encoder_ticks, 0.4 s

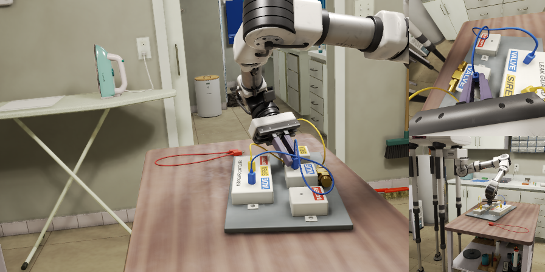R joints -13 106 117 118 64 106 -24, 516 -93 69, -25 75 -61, 95 31 -1, 12. Torso joints 560. Base. Camera 762 862 420, -5 -96 -27, -99 8 -9
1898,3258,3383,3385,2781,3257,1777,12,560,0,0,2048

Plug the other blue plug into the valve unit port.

1901,3244,3395,3379,2802,3245,1777,0,559,0,0,2048
